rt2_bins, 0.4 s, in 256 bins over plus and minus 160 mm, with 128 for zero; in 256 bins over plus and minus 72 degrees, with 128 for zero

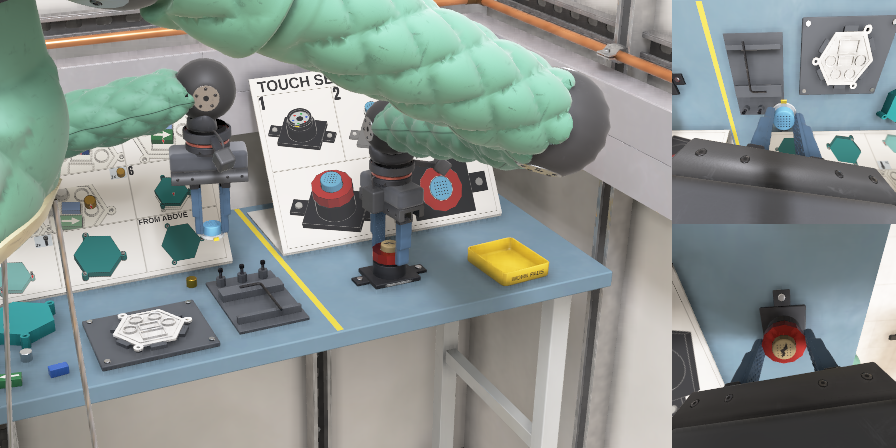R 819 -284 48, 0 0 -100, -63 -77 0, 54. L 656 -53 131, 0 0 -100, -46 89 0, 27. Base. Camera -679 -692 798, 86 29 -41, 31 -95 -1

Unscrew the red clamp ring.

0 128 128 128 128 128 212 150 128 128 128 128 128 128 204 128 128 128
